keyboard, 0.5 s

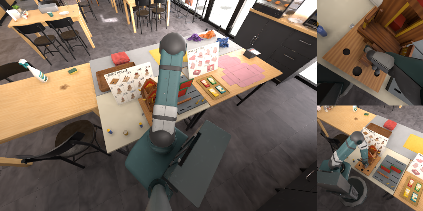R 56 809 399, 20 82 -53, -26 57 78, 0, tips 75 85 71, 22 60 89, 5 60 93. Base. Head -51 58. Camera 864, 0 85 53, 100 0 0

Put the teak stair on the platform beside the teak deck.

> d1 f2 w3 k2
